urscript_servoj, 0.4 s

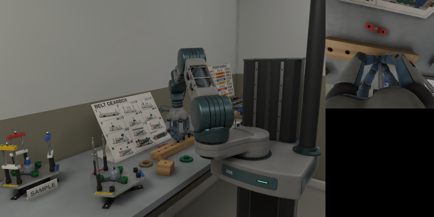R joints 22 107 45 79 0 56 85, -81 -426 67, 0 0 -100, -83 56 0, 6, tips 0 -12 156, 13 0 156, 0 12 157, -12 0 156. Torso joints 587. Base. Camera 901 335 492, -74 -64 -22, -65 76 -4
servoj([0.3826, 1.8669, 0.7814, 1.3844, 0.0052, 0.9717, 1.4850])
rq_move(246)
set_thumb([0.000, -0.012, 0.156])
set_index([0.013, 0.000, 0.156])
set_middle([0.000, 0.012, 0.157])
set_ring([-0.012, 0.000, 0.156])
set_torso([0.587])
set_base([0.000, 0.000, 0.0000])

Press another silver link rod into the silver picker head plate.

servoj([0.4042, 1.8464, 0.6802, 1.3690, 0.0048, 1.0879, 1.4836])
rq_move(255)
set_thumb([0.000, 0.014, 0.138])
set_index([-0.026, 0.000, 0.124])
set_middle([0.000, -0.028, 0.122])
set_ring([0.028, 0.000, 0.122])
set_base([0.000, 0.000, -0.0002])
